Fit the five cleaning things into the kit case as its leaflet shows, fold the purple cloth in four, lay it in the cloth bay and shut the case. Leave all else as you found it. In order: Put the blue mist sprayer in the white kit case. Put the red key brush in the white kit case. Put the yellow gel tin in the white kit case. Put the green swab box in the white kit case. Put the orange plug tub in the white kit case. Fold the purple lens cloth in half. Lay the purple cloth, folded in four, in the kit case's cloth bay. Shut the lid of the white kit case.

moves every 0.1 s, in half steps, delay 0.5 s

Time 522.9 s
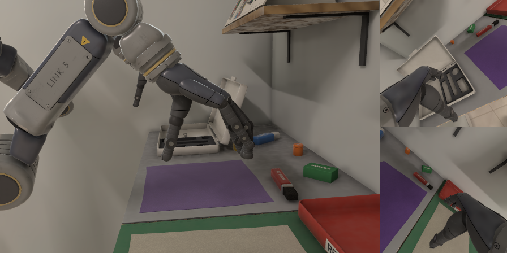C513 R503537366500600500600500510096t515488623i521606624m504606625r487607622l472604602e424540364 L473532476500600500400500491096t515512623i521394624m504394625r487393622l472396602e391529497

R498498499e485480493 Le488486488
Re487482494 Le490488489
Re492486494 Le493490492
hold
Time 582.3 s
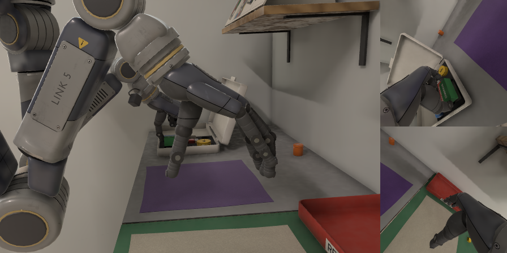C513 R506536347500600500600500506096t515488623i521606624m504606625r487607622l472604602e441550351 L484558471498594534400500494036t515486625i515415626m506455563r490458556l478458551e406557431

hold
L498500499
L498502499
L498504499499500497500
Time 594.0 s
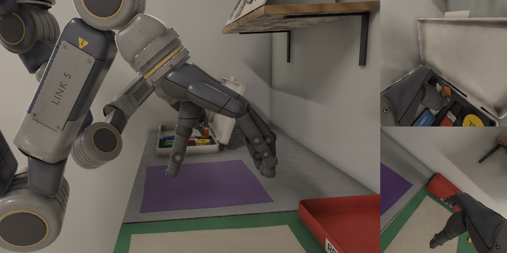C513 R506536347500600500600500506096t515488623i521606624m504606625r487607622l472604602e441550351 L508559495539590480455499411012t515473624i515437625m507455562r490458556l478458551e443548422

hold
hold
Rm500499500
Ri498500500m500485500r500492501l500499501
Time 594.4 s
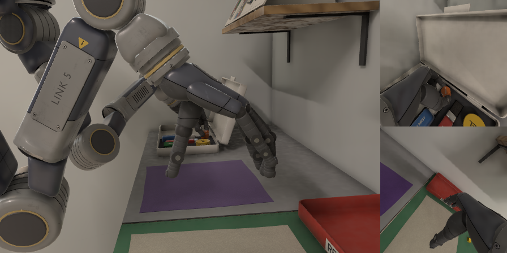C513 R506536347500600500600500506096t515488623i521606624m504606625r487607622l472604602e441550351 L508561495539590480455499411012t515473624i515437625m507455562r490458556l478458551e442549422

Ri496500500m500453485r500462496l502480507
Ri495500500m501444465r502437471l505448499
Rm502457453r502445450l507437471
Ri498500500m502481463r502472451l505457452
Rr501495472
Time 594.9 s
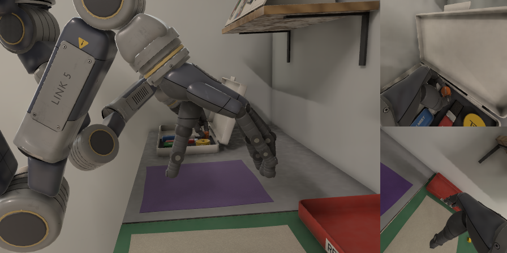C513 R506536347500600500600500506096t515488623i521606624m504606625r487607622l472604602e441550351 L508561495539590480455499411012t515473624i515437625m507455562r490458556l478458551e441549422

Rl501500484
Rr500501497l501500498
R499500502t500508501i499492501r500500498l500500497 Lt500493499i501507498
R498502506t500512501i499489501 Lt500501500i500501500
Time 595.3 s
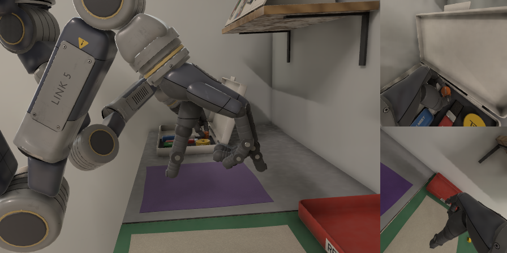C513 R506536347500600500600500506072t515488623i516604624m505546586r489541585l478543591e441550351 L508561495539590480455499411012t515473624i515437625m507455562r490458556l478458551e441549422

R497504512503500499500t500513501i500488501l500501497 Lt500501500i500498500
R497506518t500513500i500487500 L498496499t500502500i500497500
R496510524502500501500t500513500i500487500 L498488499t500502500i500497500
R496512531504500502500t500513500i500487500 L497476497
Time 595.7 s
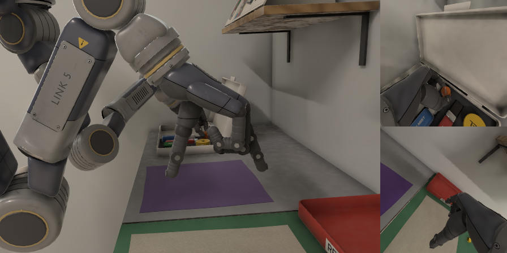C513 R506536347500600500600500506072t515488623i516605624m506543575r490541568l479538563e441550351 L508561495539590480455499411012t515473624i515437625m507455562r490458556l478458551e441549422

R496514537504498500500t500513500i500489500 L497468486504506502500t500507500i500491500m500501503r500501502l500501502
R495516543506498500500t500504500i500496500m500500499r500500499 L495462465505518504500t500505500m500502507r500501504l500501503
R494518547506500500500i500498500r501500500 L491468449506526507500m500501508l501502506
R493520549506500500500t500502500i500498500r501500500 L491484438505532509500m500501507r500501506l501501503
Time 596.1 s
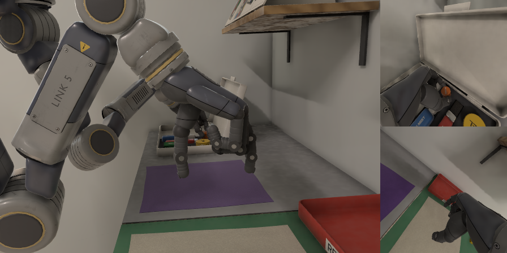C513 R506538350500600501600500506047t515504624i515588625m506543575r490540566l479539559e439550351 L508561495539590480455499411015t515475624i515434626m507455562r490458556l478458551e441549422

R494520552507498499500r500500501 L491496433507536509500m499500505
R494520552t500502500i500497500r499500500 L490498431507538509500m499500504r500501505l500500502
R495520550506500500500t501507499i501492499m500500499r499500498l500500499 L490496431507536509500r500500502e479508493
R495518550506500500500t500502500i500498500m500500501r500500499l501500500 L490496431508536508500r500500502e480508492
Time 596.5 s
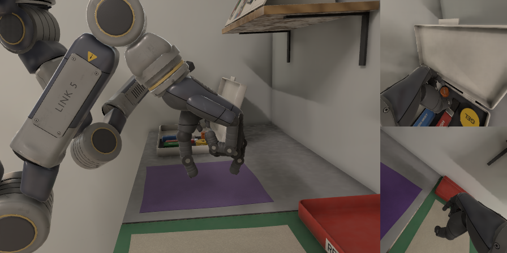C513 R506541359499600505600500506029t515516624i515577625m506543574r490540566l479539559e435551350 L507554491535591479448501415024t515480624i515426626m507457567r490459559l478459553e443548422

R495518550506498500500t500501500i500501500m500500501r500500501 L490498431508536506500l500500502
R495518550506498500500r500500501l500500501 L490498431510536506500
R496520546506500500500t499498500 L490498431510536506500
R496524537504500500500 L490498431508536506500l501501501
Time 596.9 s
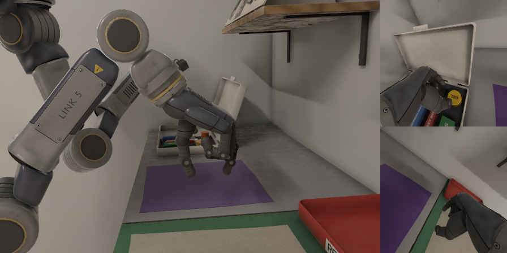C513 R504546371499600508600500507026t515518624i515575625m506543574r490540566l479539559e431553349 L505553476523595476427500431025t515481624i515425626m506457573r490460565l478460556e438551421

R497526527503500499500 L490498431509536504500
R496526520503500499500 L489498428512538503500
R497526512503500499500 L490508435510534502500
R498524506 L491524444508528501500
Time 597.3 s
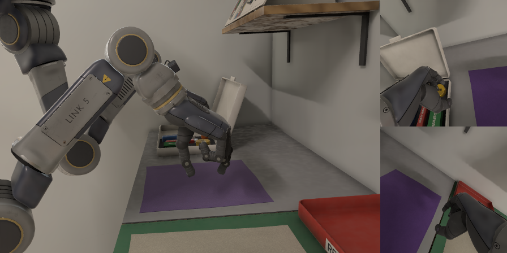C513 R504550382499599513600500508024t515520624i515574625m506543574r490540566l479539560e428554350 L503553461512597479412501453025t515481624i515425626m506457574r490460566l478460559e432553420

R497520503 L493534460506520502500
R497514501 L495534481502510501500
R498508499 L498524495
R500502500
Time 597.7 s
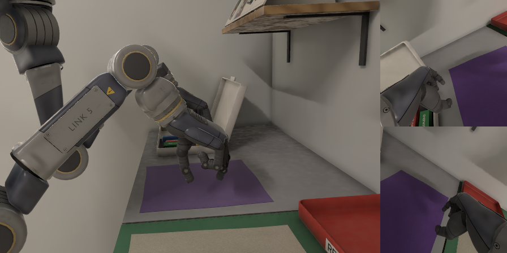C513 R503556388499599515600500508025t515518624i515574625m506543574r490540566l478539560e426554348 L500553446504599485402501479025t515481624i515425626m506457574r490460566l479461559e426555421

L500500500500500500500
hold
hold
hold
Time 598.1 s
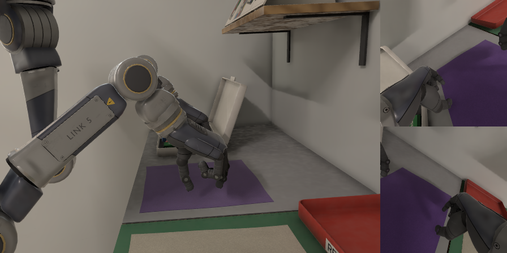C513 R503560389499599515600500508025t515518624i515574625m506543574r490540566l478539560e424555345 L499560440501599488400500492025t515481624i515425626m506457574r490460566l479461559e417557425

R498500499 L498500499
Re493492497 Le488492504
Re489484491 Le479482509
Re489476485 L498500499e472476515
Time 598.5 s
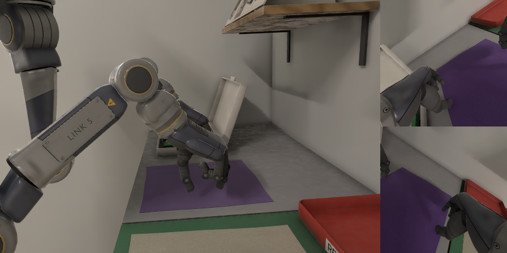C513 R503560389499599515600500508025t515518624i515574625m506543574r490540566l478539560e424555345 L499561440501599488400500492025t515481624i515425626m506457574r490460566l479461559e416557425

Re488474482 Le470472520
Re486470481 Le470468520
Re487468484 Le471466518
Re489470485 Le473468517
Re492476488 L498498499e479472515
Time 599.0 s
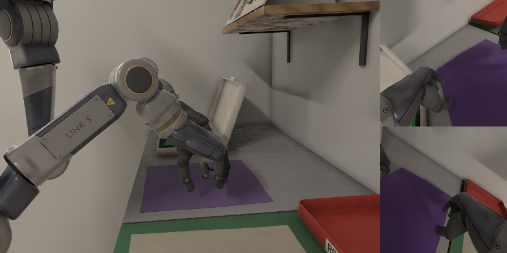C513 R503560389499599515600500508025t515518624i515574625m506543574r490540566l478539560e423553344 L499561440501599488400500492025t515481624i515425626m506457574r490460566l479461559e414555426

Le487480510
R498498499
hold
hold
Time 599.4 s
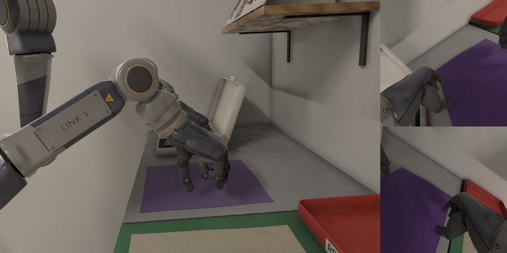C513 R503560389499599515600500508025t515518624i515574625m506543574r490540566l478539560e420547341 L499561440501599488400500492025t515481624i515425626m506457574r490460566l479461559e408548430

hold
R496506498i500501500 L496506498
R496516498 L496516498
R496522498 L496522498
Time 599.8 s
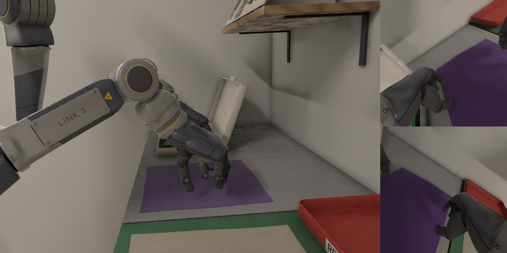C513 R503560389499599515600500508025t515518624i515574625m506543574r490540566l478539560e419543339 L499561440501599488400500492025t515481624i515425626m506457574r490460566l479461559e405544433

R498522499 L499520497
R498518499 L499516497
R498512499 L498512499
R498506499 L498506499
hold
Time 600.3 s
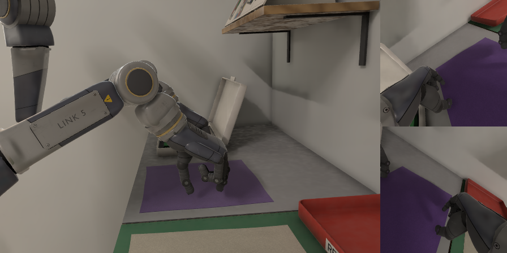C513 R503562389499599515600500508026t515518624i515575625m506543574r490540566l478539560e418543338 L499563440501599488400500492025t515481624i515425626m506457574r490460566l479461559e403544433

Rt501500500 L498504499
hold
Rt501504500i500497500 Lt501496500i500505500
Ri500496500 Lt500495500
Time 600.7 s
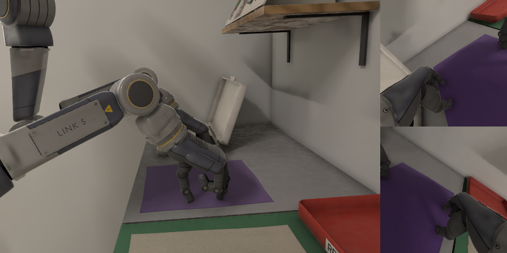C513 R503566389499599516600500508026t515518624i515575625m506543574r490540566l478539560e417543336 L499566440501599488400500492025t515481624i515425626m506457574r490460566l479461559e401543435

Li500506500
Rt500504500i500496500 Lt500496500i500506500
Rt500504500i500496500 Lt500496500i500506500
Ri500496500 Lt500496500i500506500
Rt500504500i500496500 Lt500496500i500506500
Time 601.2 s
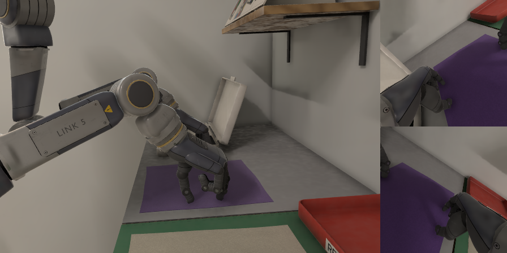C513 R503566389499599516600500508025t515519624i515574625m506543574r490540566l478539560e417543336 L499566440501599488400500492024t515480624i515426626m506457574r490460566l479461559e401543435

Rt500504500i500496500 Lt500496500i500506500
Rt500504500i500496500 Lt500496500i500507500
Rt500505500i500496500 Lt500495500i501507500
Rt500505500i500496500 Lt500495500i501507500
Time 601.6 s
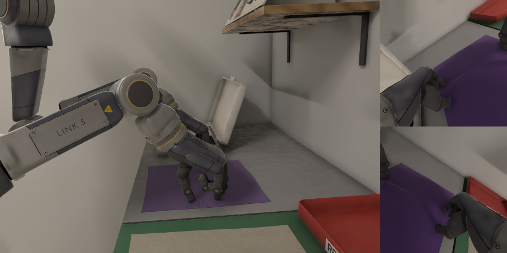C513 R503566389499599516600500508020t515522624i515570625m506543574r490540566l478539560e417544336 L499566440501599488400500492016t515476624i515432626m506457574r490460566l479461559e401544435

R499504497t500505500i500496500 Lt500495500i501507500
Rt500505500i500495500 Lt499495500i500507499
Rt499506500i500495500 Lt500495500i501507499
Rt499506500i500495500 Lt500495500i501507498
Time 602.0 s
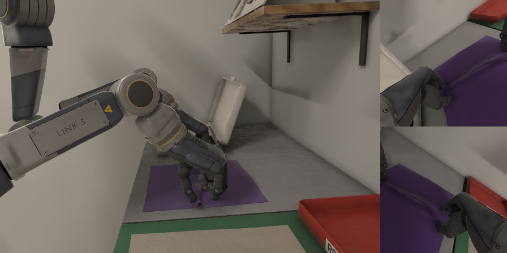C513 R503566389499599516600500508015t515524624i516566625m506543574r490540566l478539560e417544336 L499566440502599488400501492009t515472624i516439626m506457574r490460566l479461559e401544435

Rt499506500i500495500 Lt500494500
Rt500507499i501495500 Lt499496500
R501504498500500500500t500507499i501495500 Lt500491497i501508497m500500499r500500499
Rt500506500i501495500 Lt501483494i503516494m501500497r500500497l500500498
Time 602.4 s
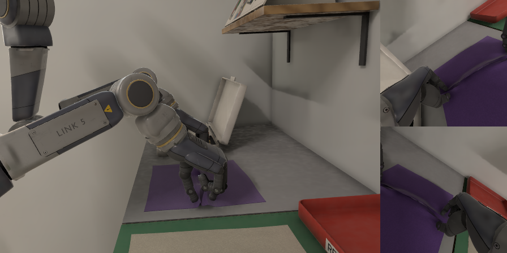C513 R503566389499599516600500508009t516528625i516561626m506543574r490540566l478539560e417544336 L499566440502599488400501492000t515467625i516447626m506457574r490460566l479461559e401543435

Rt499505500i500495499 Lt502477491i504522490
Rt499506500i500494499 Lm500500497r500500497l501500497
Rt499507499i501494498 Lm500500497r500500497l501499497
Rt499506499i500497499 Lm500500497
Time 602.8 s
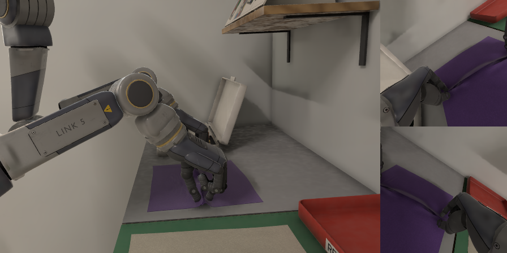C513 R503566389499599516600500508000t516534625i516555626m506543574r490540566l478539560e417544336 L499566440501599488400500492000t515464625i517449626m506457574r490460566l479461559e401544435

Rt500513496i502489496m500500498r500500499l501500499 Lm500500497r500500497l500500498
Rt501521493i503482493m500500497r500500497l501500497 Lm500500497r499500497l500500498
Rt502525490i505477490m500500497 Lm500500497l500500498
Rt501526490m500500497r500500497 Lm500500497r500499497l500499498
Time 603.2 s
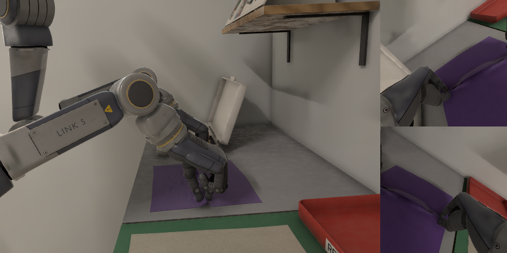C513 R503566389499599516600500508000t516537626i516553626m506543574r490540566l478539560e417544336 L499566440501599488400500492000t516464625i517450625m506456571r491460563l479461557e401544435

Ri503477489m500500497r500500497l501500498 Lm500500497r500499498l500499498
Rm500500497l501500498 Lm500499498
Rm500500497r500500497l500500498 Lm500499498r500499499l500499499
Rm500500497r500500497l500500498 Lm500499499
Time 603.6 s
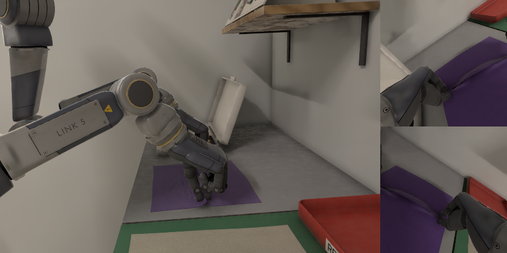C513 R503566389499599516600500508000t517537626i518552626m506543572r490540564l479539558e417544336 L499566440501599488400500492000t516464625i517450625m506456567r490460559l479460554e401544435

Rm500500497l500500498 L498504499r500498499l500499499
R496494498m500500497r500501497l500501498 L496494498
R496482500m500500497l500501498 L496482498
R495474502m500501498 L497474497r499499500
R496474500r500501499l500501499 L494474498
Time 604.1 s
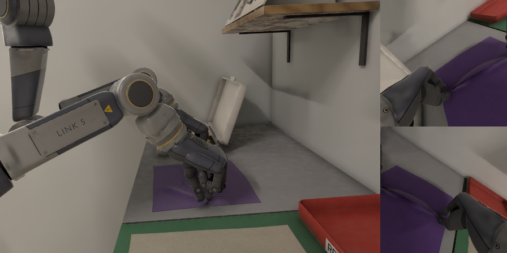C513 R503566389499599516600500508000t516539625i516553626m506543568r490540561l479539555e417544336 L499566440501599488400500492000t516464625i517450625m506456563r490459557l479459552e401544435

R496482500m500501499l500501499 L496484498
R498494499m500501499r500501499 L498494499
Rr499501499
hold
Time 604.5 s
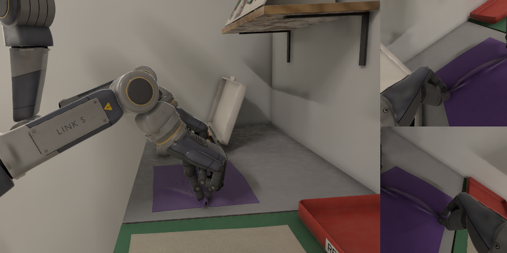C513 R503564389499599516600500508000t516539625i516553626m506543565r490540558l478540553e418544337 L499564439501599488400500492000t516464625i517450625m506455563r490457556l478458551e402544434

Rr500502499
hold
hold
L499500497
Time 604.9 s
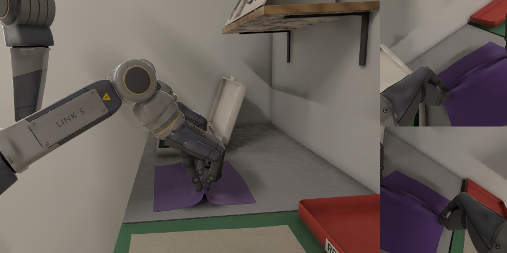C513 R502561389499599516600500508000t516539625i516553626m506545563r490541557l478541551e418543338 L498561439501599488400500492000t516464625i517450625m506455563r490457556l478458551e403544433

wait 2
L498498499
hold
R496490498 L498490499
R496476498 L498476499
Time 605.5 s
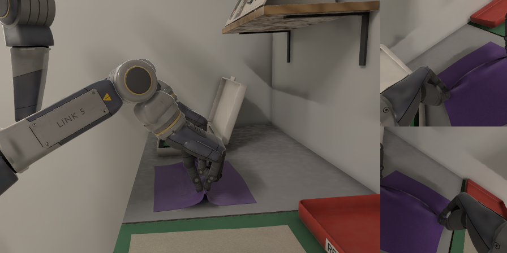C513 R503561389499599516600500508000t516539625i516553626m506545563r490543556l478541551e418543338 L499561439501599488400500492000t516464625i517450625m506455563r490457556l478458551e403544433

R494454498 L494454500
R490432498 L487432499e543498468
R477420497 L477420499500502500500
R461422495 L461422495
R444432494 L445432497
R433442494 L433442494
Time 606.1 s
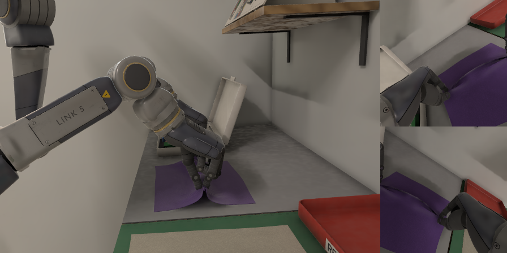C513 R502559389499599516600500508000t516539625i516553626m506545563r490543556l478541551e419543339 L499559439501599488400500492000t516464625i517450625m506455563r490457556l478458551e405544433

R440458495 L440458495
R460478497 L460476497
R494502500 L494502500
R530528501 L530528501
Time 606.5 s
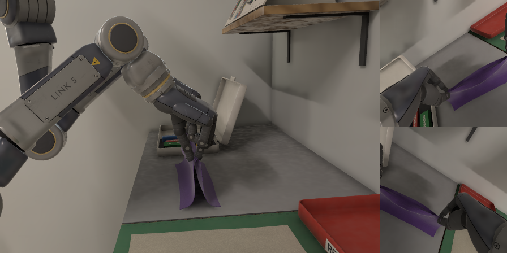C513 R498543389499599516600500508000t516539625i516553626m506545563r490543556l478541551e422542344 L494543439501599488400501492000t516464625i517450625m506455563r490457556l478458551e413543427

R553544502 L551542502
R557548504 L557546504
R557546504 L557548504
R559548505 L559548503
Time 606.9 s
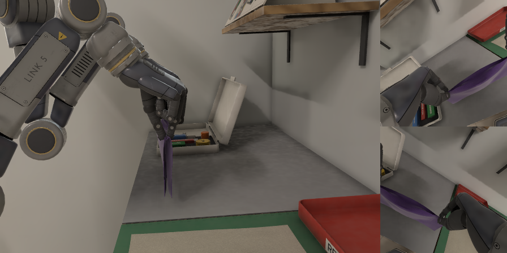C513 R486534388499599516600499508000t516539625i516553626m506545563r490543556l478541551e421542344 L482534438502599488400501492000t516464625i517450625m506455563r490457556l478458551e412543427

R561550504 L561548504
R563550504 L561550504
R559546503 L559546505e528494479
R553542502e514492519 L552540504e531492478
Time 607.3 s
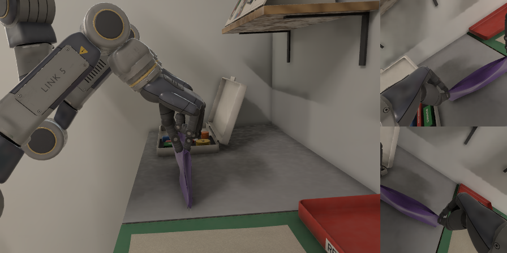C513 R496542388498599515600500508000t516539625i516553626m506545563r490543556l478541551e422542344 L492542439500599488400500493000t516464625i517450625m506455563r490457556l478458551e413543427

R549536503 L549536503
R545534506 L546536504
R538528503t501521492i504479491m500500501r499499501 L538528503t501480492i503517492m500500501l500500501
R525518502t500507496i501493496m500499505r500497503l500499501 L525518502t500495497i500500499m500501505r500502504l500500503
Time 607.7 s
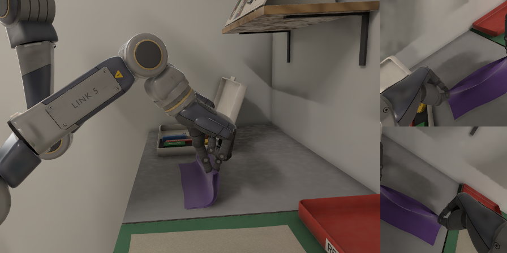C513 R509553390498599515600501508000t516539625i516553626m506545563r490543556l478541551e425541345 L505553440500599488400499493000t516464625i517450625m506455563r490457556l478458551e417543424

R515508500t499491499i499510500m500501507r500497505l501498506 L515508500t499512499i498480501m500501509r501504506l501502506
R509504499t500485499i499516499m500499509r500498509l501498505 L509502499t499519500i498477501m500499508r500502505l501502507
R509502499t499483500i498518500 L507500499t500521501i499478500m500500503
R509500499t500490500i499510500m500499504l500500502 L509502499t500511500i499487499m500500502r500500502l500501503
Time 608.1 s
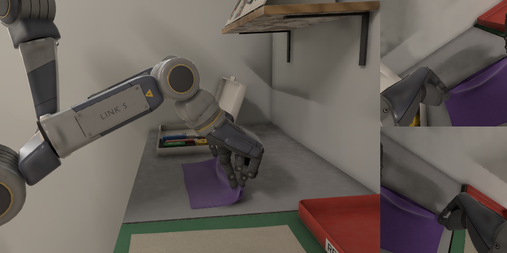C513 R520561391498599516600500508000t516539625i516553626m506545563r490543556l478541551e429540349 L517562441500599488400500493000t516464625i517450625m506455563r490457556l478458551e425541420

R513500501t500497500l500500502 L513502501i500495499r500500502
R519500501i500499500m500500501 L519500501m500501503r500500502
R523498501l500500502 L523498501r500500502
R525498502 L526496500r500500502
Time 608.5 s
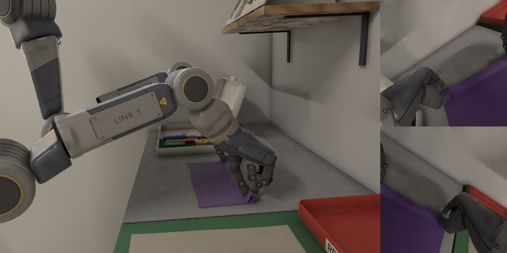C513 R525564391499599516600500508004t515533624i516560625m506545570r490540561l479539555e431539351 L521564441501599488400500492011t515472624i516436626m506456571r490460561l479460556e428540419

R523492501 L523492501r500500502
R520482499l501500501 L521482502
R510472491t500491500i500509500 L512474496498492499500
R495464474498500499500t500483500i500517500 L498470488498480499500
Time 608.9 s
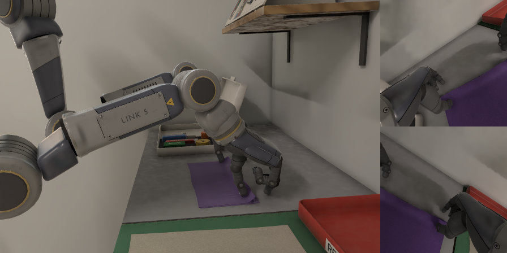C513 R528565391499599516600500508018t515524624i515570625m506544573r490540566l478539558e433538352 L524565441501599488400500492028t515483624i515424625m506456573r490460564l478461559e431539419

R479460450496500498500t500476500i500524500 L486476481500472500500
R463464426494500500500t500475500i500525499 L481488477500466500500
R457468411494502500500t500480499i500518499 L479496476498462499500
R455470406492502499500t500487498i500512498 L479498476498462499500e470506483
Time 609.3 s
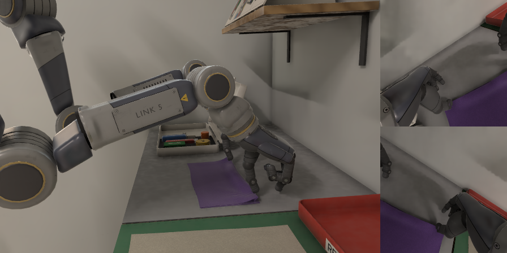C513 R534563392499599516600500508018t515524624i515569625m506544574r490540566l478539559e438535355 L530563442501599488400500492028t515483624i515424625m506457574r490460566l478461559e437536417

R453470405491500501500 L481498477500462500500e475504483
R454470403491500501500 L479498476500462500500e478502485
R455470406491502501500 L479498476498460499500
R455470406491502501500 L479498476498460499500
